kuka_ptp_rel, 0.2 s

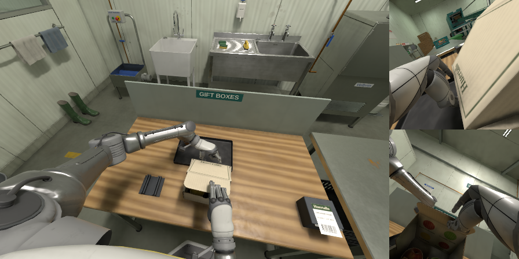R joints -1 28 -75 113 -101 -63 107, 353 13 236, 86 30 -41, 42 5 91, 13, tips 15 29 134, 17 70 136, 7 46 80, -11 43 71. L joints 43 33 -58 79 111 -53 -61, 555 26 70, -23 -34 -91, -7 94 -33, 35, tips 13 -16 134, 16 -86 136, 6 -47 81, -11 -43 71. Torso joints 880. Camera 132 20 779, 66 17 -73, 24 -97 0

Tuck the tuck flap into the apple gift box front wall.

R: PTP_REL {A1 0.15, A2 0.13, A3 -0.37, A4 -0.65, A5 -1.76, A6 -0.83, A7 1.34}
R: GRIP(11.0)
R: SET_index({index_x 0.1, index_y -5.1, index_z 0.7})
L: PTP_REL {A1 -0.26, A2 0.36, A3 -0.15, A4 0.92, A5 -0.27, A6 0.39, A7 0.45}
L: GRIP(35.0)
